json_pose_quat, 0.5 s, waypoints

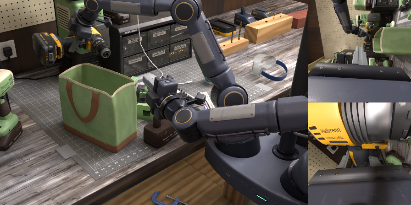R 372 -730 267, 23 -52 -82, 32 84 -44, 44. L 401 -239 322, -21 -97 8, 6 -10 -99, 0. Camera 1023 521 839, -56 -65 -52, -76 64 1
{"right": {"position": [0.372, -0.730, 0.267], "rotation": [0.156, 0.129, 0.946, -0.254], "gripper": 0.044}, "left": {"position": [0.401, -0.239, 0.322], "rotation": [0.051, -0.099, -0.669, 0.735], "gripper": 0.000}}

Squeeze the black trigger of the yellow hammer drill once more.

{"right": {"position": [0.350, -0.734, 0.161], "rotation": [0.151, 0.139, 0.946, -0.252], "gripper": 0.034}, "left": {"position": [0.401, -0.238, 0.323]}}
